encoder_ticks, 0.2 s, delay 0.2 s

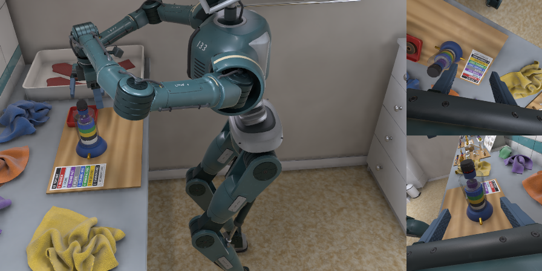R joints 79 47 -95 81 -21 53 -92, 521 -95 166, 0 94 -34, 100 0 0, 94. L joints 108 32 -90 98 107 -98 -102, 445 114 273, -1 0 -100, -20 98 0, 62. Torso joints 398. Base. Camera 212 1245 1003, -6 -78 -62, -100 9 -2
2950,2582,969,2971,1813,2648,1001,94,3276,2417,1024,3159,3263,938,888,62,398,0,0,2048

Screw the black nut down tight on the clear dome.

done
